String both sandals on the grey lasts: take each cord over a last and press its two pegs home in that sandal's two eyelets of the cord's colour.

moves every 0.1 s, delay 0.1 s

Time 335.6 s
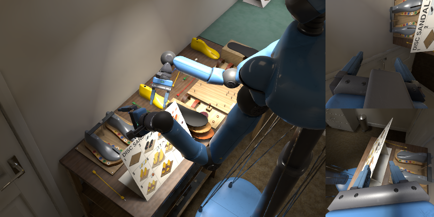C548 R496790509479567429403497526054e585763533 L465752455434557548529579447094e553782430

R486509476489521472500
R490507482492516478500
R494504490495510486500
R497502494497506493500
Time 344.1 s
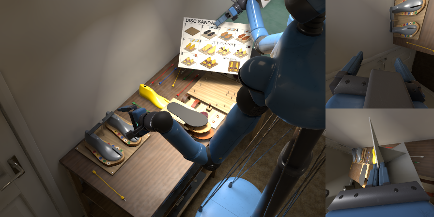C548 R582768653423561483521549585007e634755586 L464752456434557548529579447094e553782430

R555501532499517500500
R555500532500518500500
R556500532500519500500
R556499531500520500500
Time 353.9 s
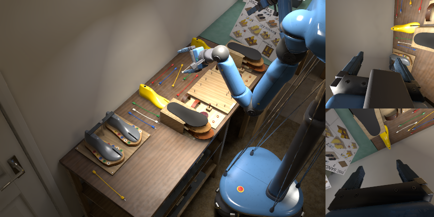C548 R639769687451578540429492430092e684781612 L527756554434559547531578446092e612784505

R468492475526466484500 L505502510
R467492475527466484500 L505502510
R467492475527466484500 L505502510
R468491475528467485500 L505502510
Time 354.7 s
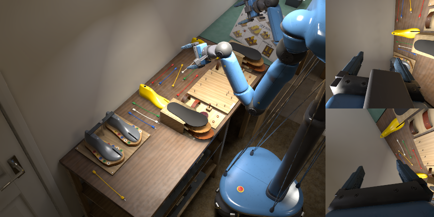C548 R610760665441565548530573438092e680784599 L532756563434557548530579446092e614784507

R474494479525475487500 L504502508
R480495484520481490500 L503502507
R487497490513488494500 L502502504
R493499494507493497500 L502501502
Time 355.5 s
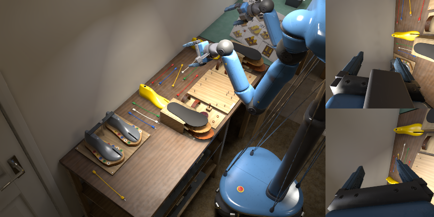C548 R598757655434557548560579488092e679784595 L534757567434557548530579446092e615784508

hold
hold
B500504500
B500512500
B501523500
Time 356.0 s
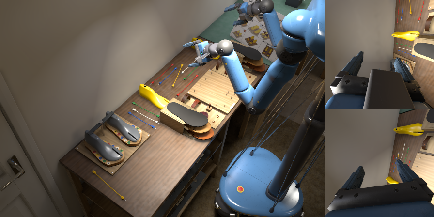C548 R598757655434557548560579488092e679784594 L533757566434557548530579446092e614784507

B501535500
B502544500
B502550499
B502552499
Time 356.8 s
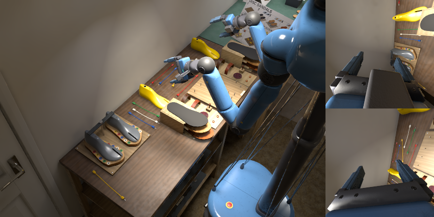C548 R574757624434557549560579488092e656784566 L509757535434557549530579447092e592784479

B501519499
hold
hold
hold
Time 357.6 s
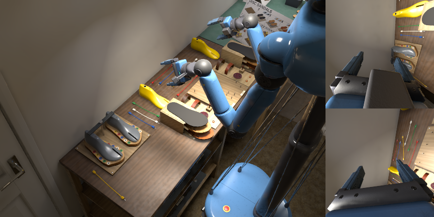C548 R571757620434557548560579487092e651784559 L506757532434557548529579446092e587784472

hold
hold
hold
R497501502495502503500 L500500499
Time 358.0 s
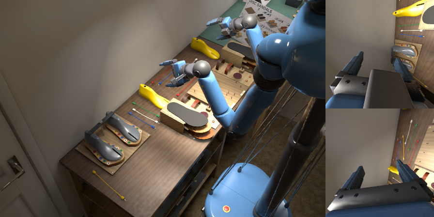C548 R570757619434557549560579488092e651784559 L505757531434557549530579446092e586784472

R491501502489505506486 L498499496501501501500
R482502502479509511500 L494498491503502502500
R474503503470513515472 L491498487503502503500
R470502504464516516500 L491497486504502503500
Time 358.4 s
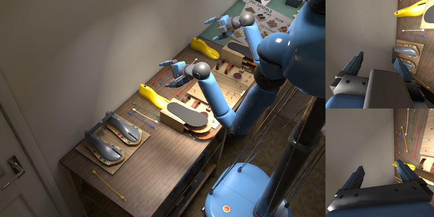C548 R565757621431560541547580462092e647783562 L504756529434555551527581448092e587784471

R470502505460517515460 L492495486504503504500
R470502506458518513500 L492495486504502504500
R470502506458519511482 L492495486504501504500
R471502505458519508500 L493495485504501504500
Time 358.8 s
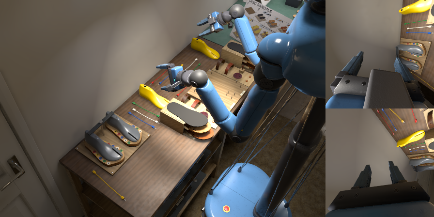C548 R551758623427564522515548413044e637779572 L500754522433548557521585452092e589785468

R471502504457519505500 L493495484504501504489
R471501504457519503500 L493496484504501505500
R472501504457520501500 L493496485504501505480
R473501504458520499500 L494495485504500504500
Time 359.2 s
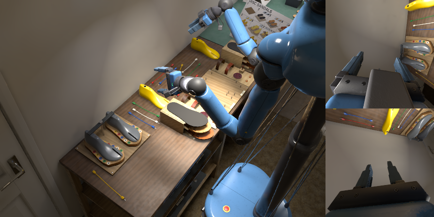C548 R538758625426567500486485402044e628772582 L497751516431540560514589457092e591785465

R474501504458520497500 L495494485504499505472
R475501504458521494500 L495494485503499505500
R475501504458521492500 L495494485503499505496
R475501504459521491500 L496495485503499505500
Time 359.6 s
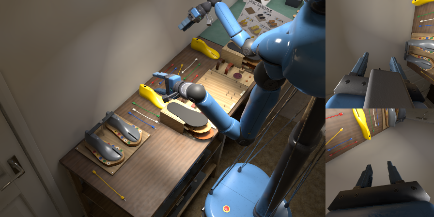C548 R526759626428566480456434439044e619763591 L495748509428532562508592462060e594785464

R475501504460522490500 L496495485503499505500
R476500503460522488500 L496495485503498505500
R477500502460522487500 L496495485504498505500
R478500503461522486500 L496494485504498505500
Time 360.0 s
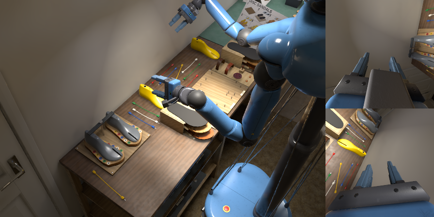C548 R515758628430561463434425504044e612753597 L493746502425523562501594467060e597785463

R480501503464521486500 L496495486503498504500
R488501502478513491500 L498498492
R496501500493504497500 L500500498501500501500
hold
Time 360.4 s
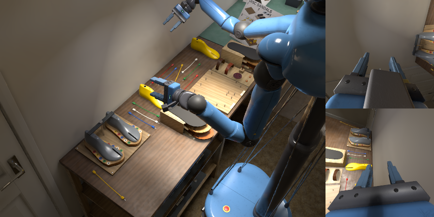C548 R508759629430555455429448548044e607744602 L491744498423517561497595470060e598785463

hold
R501501500
hold
hold
R501501500
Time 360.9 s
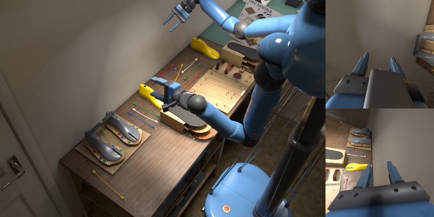C548 R508758629429555455429448548044e607743602 L492743498423516561497595470060e599785463

R501501500
hold
hold
R491500501484510493500 L498498493501499502500
R482500502469519486500 L497496488502498504500
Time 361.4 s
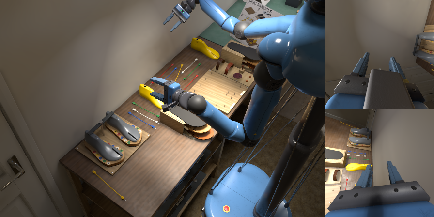C548 R508759629429555455429448548044e607744602 L492744498423516561497595470060e599785463

R482501502469518485500 L497496488503498504500
R485501501475515488500 L497497490502499503500
R491501501484510492500 L498498494501499502500
R496501500491506496500 L499499497
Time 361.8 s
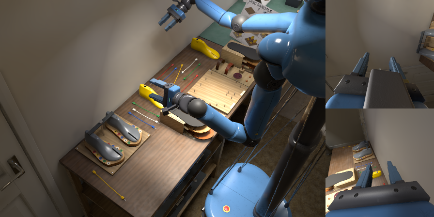C548 R501758630428549451439490579044e603734604 L490742493420511560493596473060e600785463

R498500500496503498500 L501500498501500501500
R499501500498501499500
hold
hold
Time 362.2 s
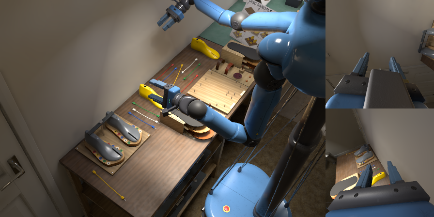C548 R500758630427548451444500583044e602732605 L490741492420509559491596474060e600785463

hold
L500501500
R501503500e501505499 L500503500e499503500
R501507500e500508499 L500507500e499507500
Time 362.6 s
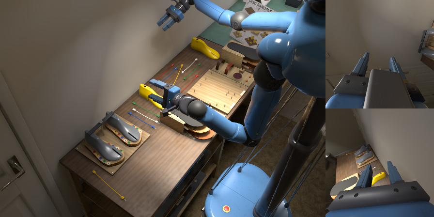C548 R500758630427548451444500583044e602732605 L490741492420509559491596474060e600785463

R500511500e500511500 L500511500e499510500
R500514500e500513500 L500513500e499513500
R500517500e500517500 L500516500e499516500
R500520500e500519500 L500520499e499519500
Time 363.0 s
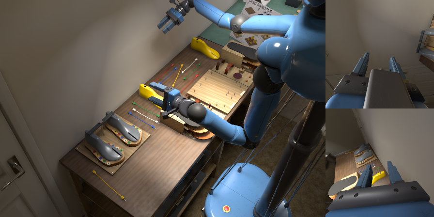C548 R500764630427548451444500583044e602737605 L490746492420509559491596474060e600790463

R500522500e500521500 L500523499e501521500
R500525500e500521500 L501525500e502521500
R500526500e500522500 L501526500e503521500
R500524500e500522500 L500525500e501521500
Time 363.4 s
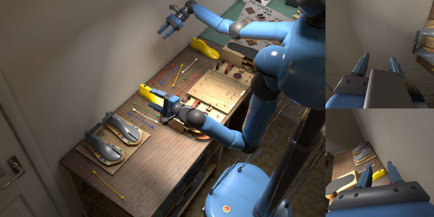C548 R500774630428548451444500583044e602745605 L490756492420509560491596474060e601798463

R500523500e500522500 L500523500e500521500
R500523500e500522500 L500523500e500521500
R500522500e500522500 L500522500e500521500
R500522500e500521500 L500522500e500521500
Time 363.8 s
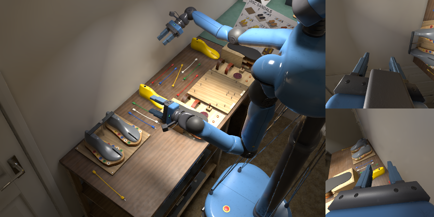C548 R500784630427548451444500583044e602755605 L490767492420509560491596474060e601808463

R500522500e500521500 L500522500e500520500
R500520500e500521500 L500521499e499520500
R500521500e500521500 L501521499e500520500
R500521500e500521500 L501521500e499521500
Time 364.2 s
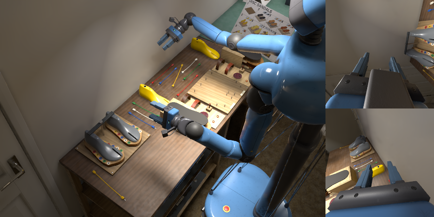C548 R500793630427548451444500583044e602764605 L490776492420509560491596474060e601817463

R500522500e500522500 L500522500e499521500
R500521500e500522500 L500521500e499521500
R500522500e500522500 L500522500e500521500
R500521500e500522500 L500522500e499521500
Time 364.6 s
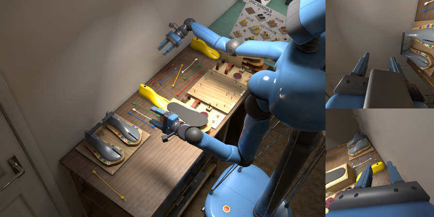C548 R500801630427548451444500583044e602774605 L490784492420509559491596474060e601827463

R500523500e500522500 L500523500e500521500
R500522500e500521500 L500521500e499521500
R500522500e500521500 L500522500e500521500
R500521500e500522500 L500522500e500521500
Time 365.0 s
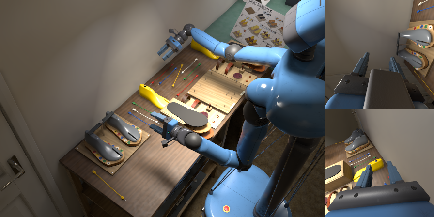C548 R500812630427548451444500583044e602783605 L490794492420509559491596474060e601836463

R500522500e500522500 L500522499e500521500
R500523500e500522500 L501522499e501521500
R500522500e500522500 L501522500e500521500
R500521500e500522500 L500522500e499521500
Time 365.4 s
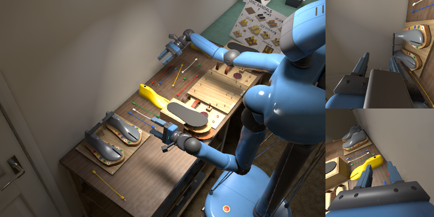C548 R500821630427548451444500583044e602792605 L490804492420509559491596474060e601845463

R500522500e500522500 L500522500e499521500
R500522500e500522500 L500522500e499521500
R500523500e500522500 L500523500e500521500
R500522500e500522500 L500522500e500521500
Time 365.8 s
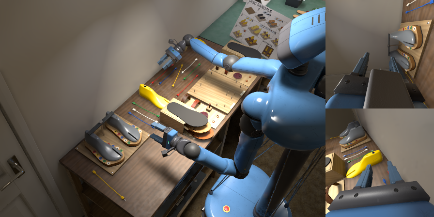C548 R500831630427548451444500583044e602802605 L490813492420509559491596474060e601855463

R500522500e500522500 L500522500e500521500
R501522500e500522500 L500522500e500521500
R500521500e500522500 L500521500e500520500
R500521500e500521500 L500521500e500520500
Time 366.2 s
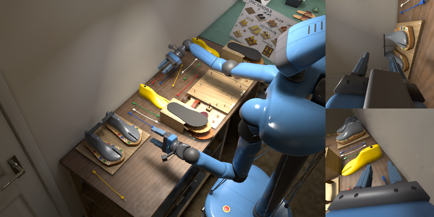C548 R500840630427548451444500583044e602811605 L490823492420509559491596474060e601864463

R500521500e500520500 L500521500e500520500
R500521500e500521500 L501521499e500520500
R500520500e500521500 L501521499e499521500
R500519500e500522500 L500519500e497521500
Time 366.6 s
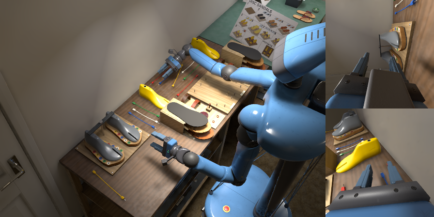C548 R500849630427548451444500583044e602820605 L490832492420509559491596474060e601873463

R500516500e500521500 L500516500e495520500
R500513500e500516500 L500512500e497515500
R500509500e500510500 L500509500e499509500
R500506499e500505500 L500506500e500504500
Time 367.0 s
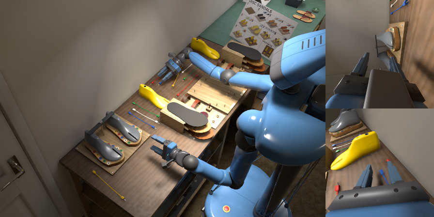C548 R500855630427548451444500583044e602829605 L490838492420509559491596474060e600882463

hold
hold
R500503500500500500482
R498508499
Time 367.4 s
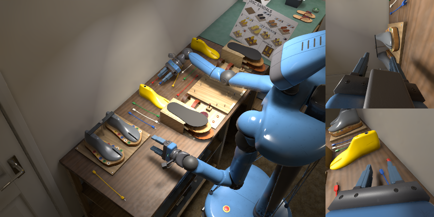C548 R500856630427548451444500583044e602830605 L490838492420509559491596474060e600883463

R496514498500500499500
R496517498
R497516499
R499512500
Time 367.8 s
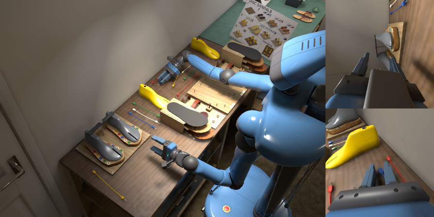C548 R498861629428549451444500583026e600828605 L490839492420509559491596474060e600883463

R500508500
hold
hold
hold
R500503500500500500474
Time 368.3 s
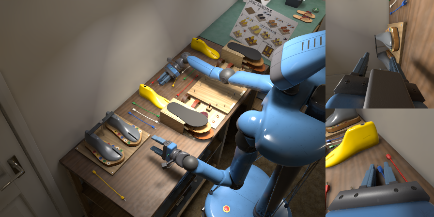C548 R498864629428549451444500583025e600827605 L490838492420509560491596474060e600883463

hold
hold
hold
hold
R500503500
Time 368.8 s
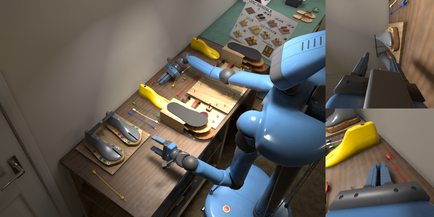C548 R498864629428548451444500583011e600827605 L490838492420509560491596474060e600883463

hold
hold
hold
hold
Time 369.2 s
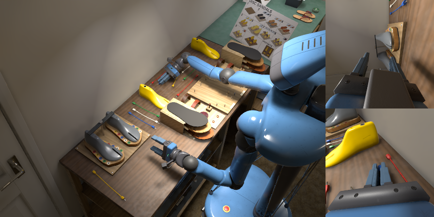C548 R498864629428548451444500583010e600827605 L490838492420509560491596474060e600883463

R500495500 L501503505500499500500
R501486499502498500500 L503504510500498500500
R504479496512488503500 L504503510
R508477493523478506500 L503503507
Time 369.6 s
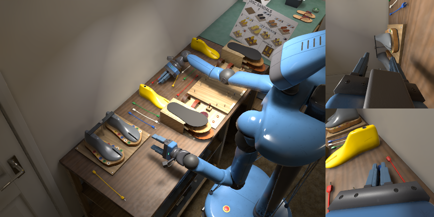C548 R498860629429550450441497581010e600828605 L491839495419509558492596474060e602883463

R510475491529472507500 L502503505
R510477490530468506500 L501503505
R509477491531466506500 L501503505500499500500
R509478492530466505500 L502503504
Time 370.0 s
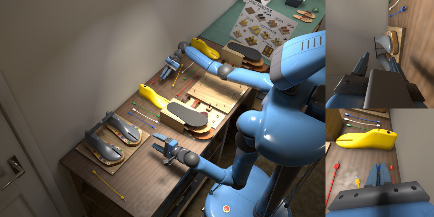C548 R502850625443564447418465546010e596819605 L492840497419509558492596474060e603883463

R509478493529466504500 L502502504
R508478493529465503500 L502502505
R507479494528464502500 L502503505
R505480495527463501500 L501503504
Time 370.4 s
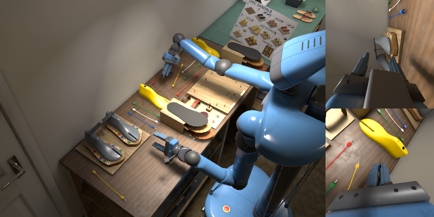C548 R506839622467585459416453472010e590807602 L492841500418509557492596474060e605883462

R504480496527463500500 L501502504
R503481497527463499500 L502502505
R501482499526462498500 L502502505
R499484501525461497500 L502502505
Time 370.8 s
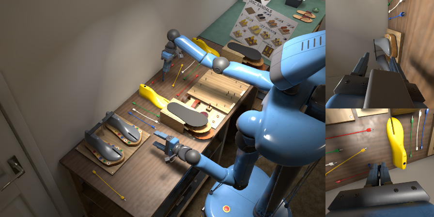C548 R508830621484597483449477417010e584797595 L493841502418509557492596474060e606883462

R497487503523461497500 L502503505
R496490503521460498500 L502503505500501500500
R495493504519458500500 L502503506
R495496505517457501500 L502503506
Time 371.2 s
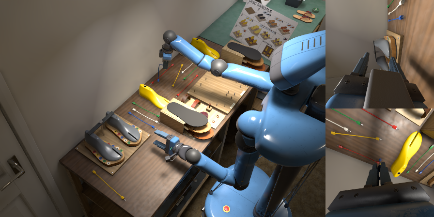C548 R506824622489599509506510401010e580795587 L494842504419509558492596474060e606883462

R496497504515457503500 L503503506
R498498503513457506500 L502502506
R502498501512457508500 L502502506
R506497499512457510500 L502502506500501500500
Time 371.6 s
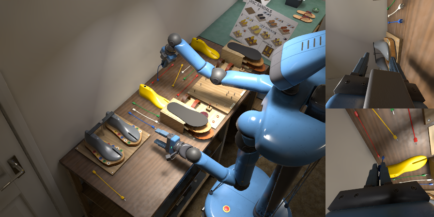C548 R505822623473594519563532429010e581809585 L494843507419509558492596474060e607883461

R511496496512457512500 L502503505
R514495494511459513500 L502502505
R513495494509466513500 L502502504
R511496495507475511500 L502502503
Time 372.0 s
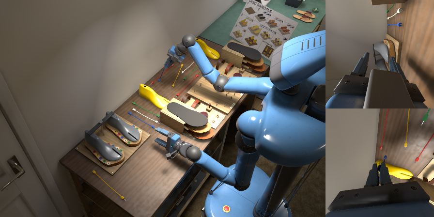C548 R510820621446584509582554484010e589827589 L495843509419509559492596474060e608883461

R507497496505484508500 L501502502
R504499498503491505500
R502500499501495502500 L500501500
R501500499
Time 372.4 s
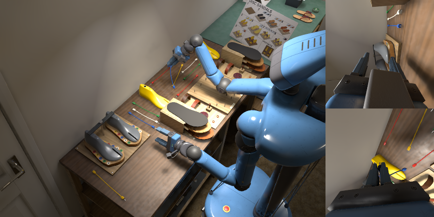C548 R512819620436577502577563506010e594834592 L495844510419509559492596474060e608883461

hold
hold
hold
hold
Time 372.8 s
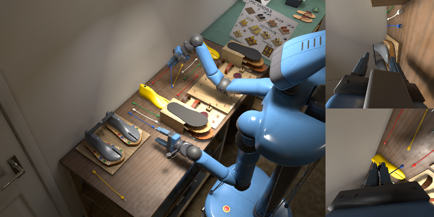C548 R513818620436577501577563506010e594834592 L495844510419509559492596474060e608883461

R500499500 L500499500
R500494500e500493500 L500494500e499493500
R500487500e501486500 L500487500e500485500
R501480500501500501500e500481500 L501481500e499480500
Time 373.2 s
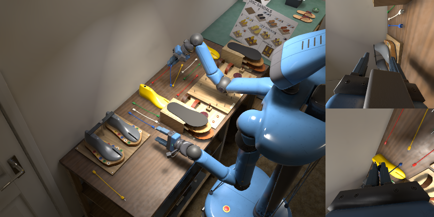C548 R512816620436577501577563506010e594833592 L495841510419509559492596474060e608882461

R501476500e499478501 L501477500e496480501
R500477500500500500500e499477501 L500476500e496480501
R500479499e499477501 L500478500e497480501
R500482499e500480500 L500482500e500480500
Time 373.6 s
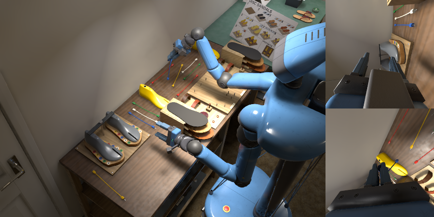C548 R513806620436577502577564507010e594823592 L495831510419509559492596474060e607873461

R500482500e500480500 L500482500e500480500
R500482500e500480500 L501482500e500480500
R501481500e500480500 L501481499e499480500
R501481500e500480500 L500481499e499480500
